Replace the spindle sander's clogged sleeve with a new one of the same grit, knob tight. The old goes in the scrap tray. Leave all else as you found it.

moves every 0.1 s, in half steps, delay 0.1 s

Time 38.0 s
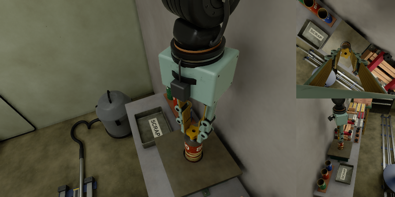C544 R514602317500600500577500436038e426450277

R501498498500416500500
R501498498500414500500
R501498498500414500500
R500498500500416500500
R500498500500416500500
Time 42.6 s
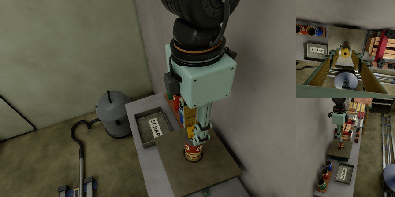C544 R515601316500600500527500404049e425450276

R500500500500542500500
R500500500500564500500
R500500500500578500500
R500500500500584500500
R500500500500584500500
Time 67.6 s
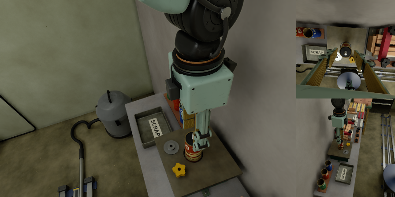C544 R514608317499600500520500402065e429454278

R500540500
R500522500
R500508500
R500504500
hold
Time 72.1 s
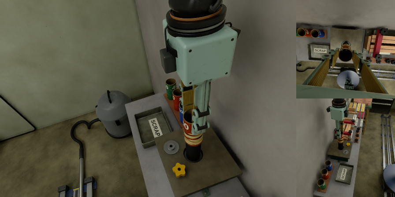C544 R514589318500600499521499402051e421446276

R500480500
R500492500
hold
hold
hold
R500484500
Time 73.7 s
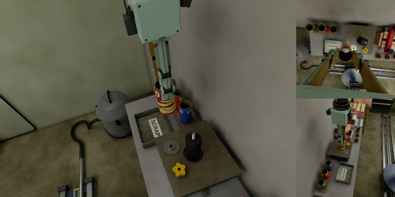C544 R496579343501600499523499403051e408440286

R441546578504498502500
R448566568504496502500
R458584555
R470598541
R479604527
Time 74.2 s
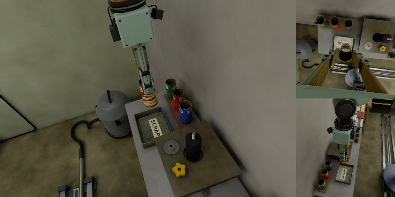C544 R482593362500600499525499403051e405445299

R488606514
R494600508
R498578504
R498550499
R501522498
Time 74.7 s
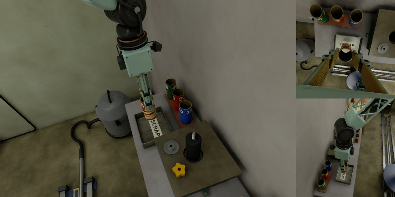C544 R478619366499600499525500403051e412456309

hold
R500500500
hold
R500502500
R500516500
R500534500
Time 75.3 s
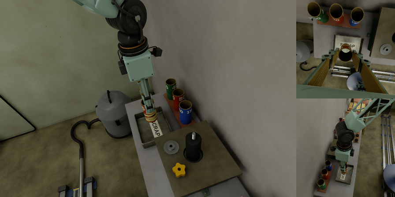C544 R478622366500600500525500403051e413457309

R500560500
R500572500
R500562500501500498500
R500538500
R498518499
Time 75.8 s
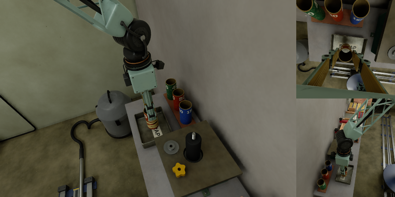C544 R478636366499600500525500403051e418465313

R500514500
hold
hold
R500502500500500500512
R500500500
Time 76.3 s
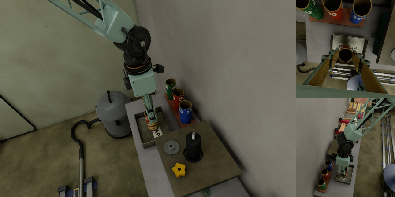C544 R478638366500600500525500403051e418466314

hold
hold
hold
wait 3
R500484500
R500468500
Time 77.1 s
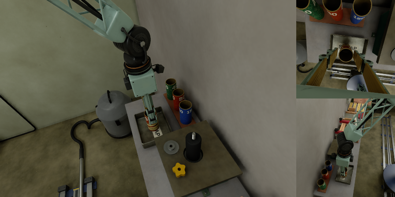C544 R478638366500600500525500403063e418466314

R500444500
R503436504
R519442515499500497500
R539460529501500494500
R563484547502500492500
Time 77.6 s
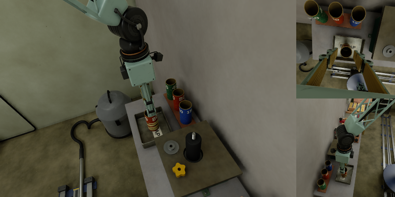C544 R480625367501600501525500403063e414460311

R578492559504500488500
R585502565503500486500
R585502565504500484500
R585502563504498484500
R579506560507500483500
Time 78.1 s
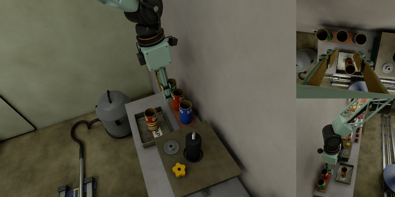C544 R499622382510600502525499403063e419469316

R558510544506500485500
R536514526
R517510511
hold
R500502500
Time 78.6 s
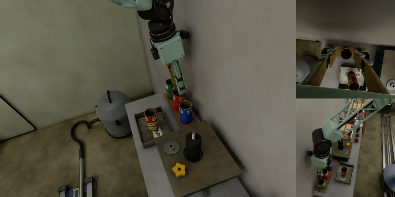C544 R512625391517599504525499403063e423479321

hold
hold
hold
R495510493
R490524488
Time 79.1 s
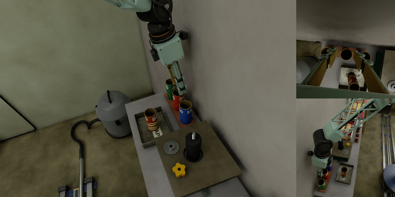C544 R512625391518598505525500403063e423478321

R492542489
R496554495
R500546500
R500526500
R500508500
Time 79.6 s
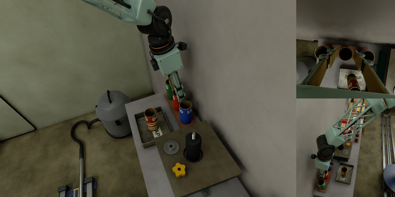C544 R511635390518598504525500403063e425481322

hold
hold
R500498500501500498484
R500500500
R500500500500500500500
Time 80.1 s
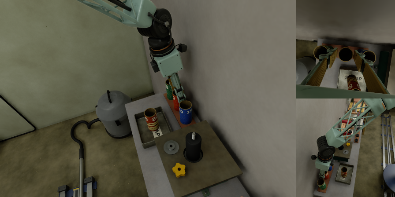C544 R511636390518598505525500403063e425482323

hold
hold
hold
R500486500
R500466500
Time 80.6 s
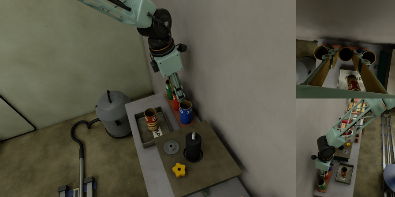C544 R511636390518598505525500403049e425482323

R500432500
R500408500
R498392499
R500388500
R502390501
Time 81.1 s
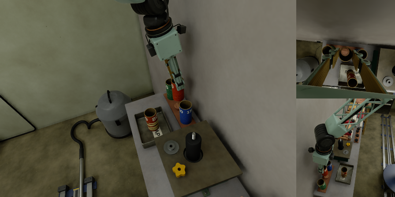C544 R511615389519598505525500403049e420472318

R501388498
R500392487
R501394471
R505408448
R504424428499502502500
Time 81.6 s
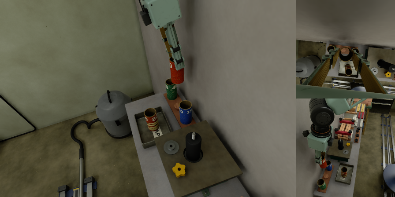C544 R511587385519598505525500403049e413459311

R505444408
R507460397499502502500
R508476391
R508488391497502501500
R507496388497504501500
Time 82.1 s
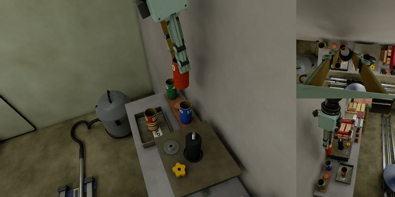C544 R512575360519598506524501403049e409445294

R507498388
R507500388
R506500390496502503500
R507500393496504503500
R506500399
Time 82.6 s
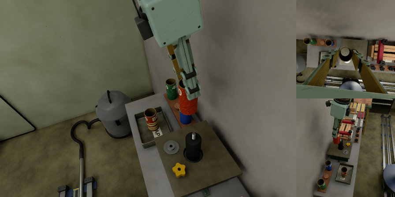C544 R513575331519598505522501402049e407436278

R504500423497502501500
R504498450
R501500476
hold
hold
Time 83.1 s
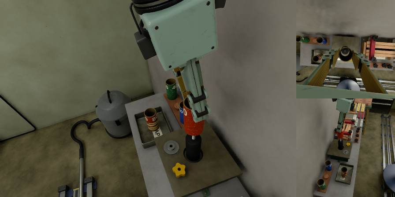C544 R514575316518598505521501402049e406433269

hold
hold
hold
R500516500
R502536501
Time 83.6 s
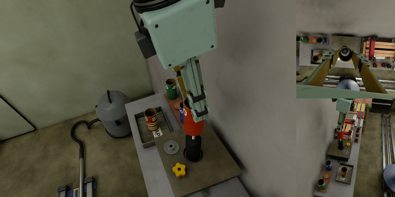C544 R514575317518598504521500402049e406433270

R502554501
R502558501
R500546500
R500538500
R498534499
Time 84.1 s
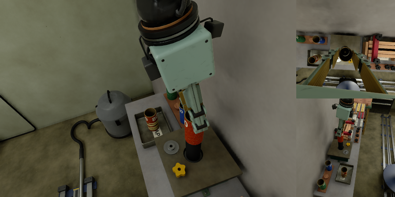C544 R515588317518598504521500402049e411437272

R500538500
R498544499
R499542502
R498526499
R500514500
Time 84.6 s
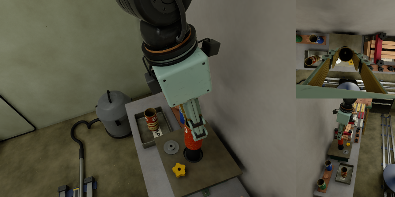C544 R514597317519598504521500402050e415440274

hold
hold
R500516500
R500532500
R500548500
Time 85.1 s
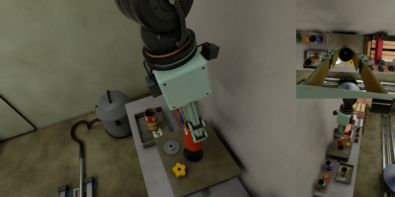C544 R514599317519598504521500402050e416441274

R500554500
R500558500
R500558500
R498556499
R500556500
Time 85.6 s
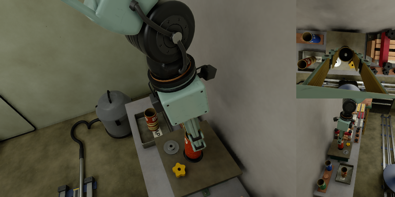C544 R514611317518598504521500402051e421446277

R500550500
R500540500
R498532499500500500506
R500532500
hold
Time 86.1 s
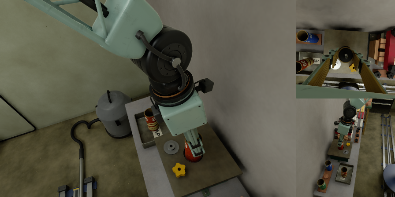C544 R514620317520598504521500402050e425450279

hold
hold
hold
hold
hold
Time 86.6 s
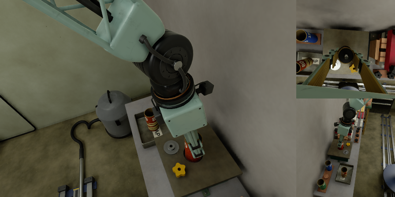C544 R514621317519598504521500402049e426452279

R500504500500500500514
R498500499
hold
hold
hold
hold
